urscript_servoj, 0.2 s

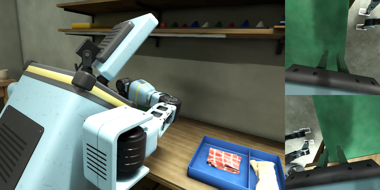R joints 123 -6 -82 80 85 -97 -12, 469 118 94, 7 1 -100, 99 14 7, 27. L joints 124 61 -83 116 92 -94 -44, 474 293 94, 6 -1 -100, -99 15 -6, 27. Torso joints 324. Base. Camera -239 -538 513, 77 59 -27, 62 -78 5
servoj([2.1387, -0.1130, -1.4307, 1.3944, 1.4782, -1.6947, -0.2119]) # right
rq_move(192) # right
servoj([2.1576, 1.0693, -1.4503, 2.0273, 1.5985, -1.6468, -0.7623]) # left
rq_move(193) # left
set_torso([0.324])
set_base([0.000, 0.000, 0.0000])

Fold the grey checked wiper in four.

servoj([2.1391, -0.1152, -1.4310, 1.3926, 1.4782, -1.6952, -0.2116]) # right
servoj([2.1571, 1.0716, -1.4501, 2.0280, 1.5987, -1.6459, -0.7638]) # left
set_base([0.003, 0.018, 0.0056])
